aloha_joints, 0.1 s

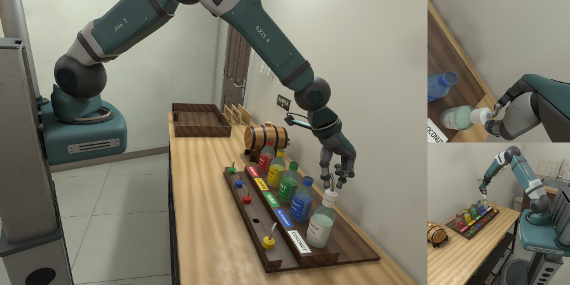R joints 42 43 88 14 -28, 545 -438 227, -18 -22 -96, 94 -34 -10, 11, tips 15 29 124, 15 65 126, 7 44 74. Torso joints 781. Base. Camera -22 -701 540, 53 75 -39, 83 -55 8
[0.731, 0.753, 1.534, 0.251, -0.488, 0.11, 0.015, 0.029, 0.124, 0.015, 0.065, 0.126, 0.007, 0.044, 0.074, 0.781, 0.000, 0.000, 0.000]

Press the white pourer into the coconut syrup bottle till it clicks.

[0.741, 0.738, 1.591, 0.148, -0.347, 0.11, 0.015, 0.029, 0.124, 0.015, 0.065, 0.126, 0.007, 0.044, 0.074, 0.781, 0.000, 0.000, 0.000]
